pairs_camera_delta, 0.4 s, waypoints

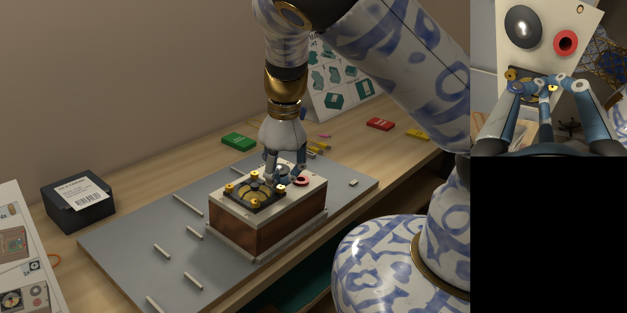R 88 51 819, 0 86 51, 51 43 -74, 1, tips 0 -6 145, 9 1 145, -10 -5 143. Base. Camera 584, 0 -87 -49

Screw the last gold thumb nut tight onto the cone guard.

position x=+1 y=+2 z=-3 rotation rx=-0.4 ry=+0.0 rz=-0.3 grip=-1 thumb thumb_x=+0 thumb_y=+2 thumb_z=-4 index index_x=-10 index_y=+0 index_z=-5 middle middle_x=+8 middle_y=+4 middle_z=-3 | base forward=+0 left=+0 turn_left=+0.0
